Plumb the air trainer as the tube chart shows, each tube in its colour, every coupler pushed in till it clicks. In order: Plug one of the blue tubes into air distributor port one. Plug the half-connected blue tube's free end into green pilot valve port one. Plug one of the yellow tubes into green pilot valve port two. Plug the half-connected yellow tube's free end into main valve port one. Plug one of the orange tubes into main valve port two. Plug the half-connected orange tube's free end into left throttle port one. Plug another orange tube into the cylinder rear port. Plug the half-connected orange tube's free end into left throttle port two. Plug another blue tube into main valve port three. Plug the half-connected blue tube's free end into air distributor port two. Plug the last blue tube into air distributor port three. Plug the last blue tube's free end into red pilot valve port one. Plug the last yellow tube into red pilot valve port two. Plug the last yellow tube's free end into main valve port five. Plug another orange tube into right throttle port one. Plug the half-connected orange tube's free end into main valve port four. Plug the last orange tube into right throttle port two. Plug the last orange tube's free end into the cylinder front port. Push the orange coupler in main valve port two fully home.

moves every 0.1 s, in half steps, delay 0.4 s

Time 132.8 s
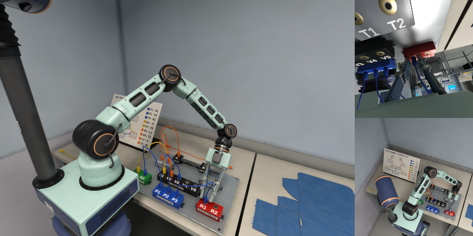C523 R532637376464571439587500450028e490531430

R513452536504492498500
R512436546505482497500
R496436550512464493500
R480446550519448494500
R470450549522438495500
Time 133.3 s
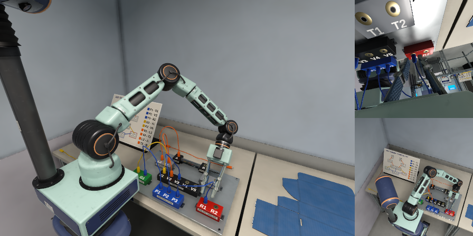C523 R535630381466572439588501452028e488528430

R471454546521438497500
R471456546522440502500
R469456547523440504500e432416405
R468456545522438506500
R466456546523438508500
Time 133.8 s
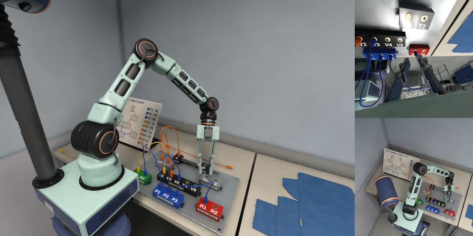C523 R530615394499583444600500498028e462503424

R466460546520440512500
R466460546519438514500
R462460544517438518500
R459460541516438521500
R456464540514438522500
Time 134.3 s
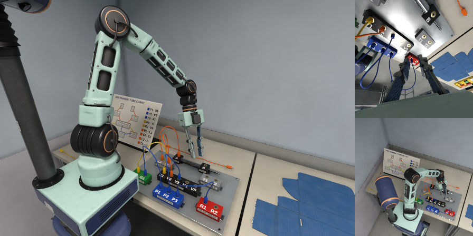C523 R521603407520593470584500555028e447484395

R452468538513440523500
R447470536510440526500
R442472532507438528500
R436478529503438530500
R426484523500440532500
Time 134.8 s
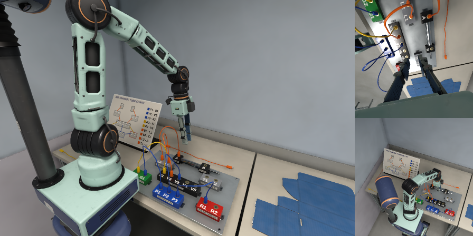C523 R510593418512599495539500592028e442480374

R416492517496440534500
R404500508493442533500
R391514496489446534500
R379526487484448534500
R377536484481446531500
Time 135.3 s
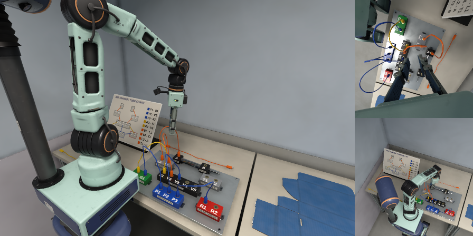C523 R490588425485599496481501598028e442480375

R381542483480444529518
R391546485479442523500
R398550490478438519500
R410550495479438516500
R420550496481438511500e459532587
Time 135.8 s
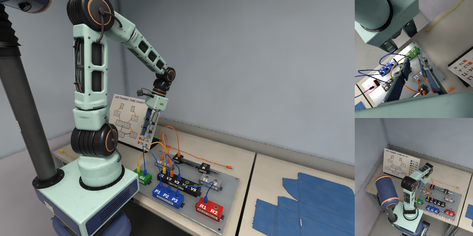C523 R459595423466589470434501575029e441481386

R426552498482436508500
R428552501482436505500
R433554503483436502500
R438556504485436502500
R438560504486436499500
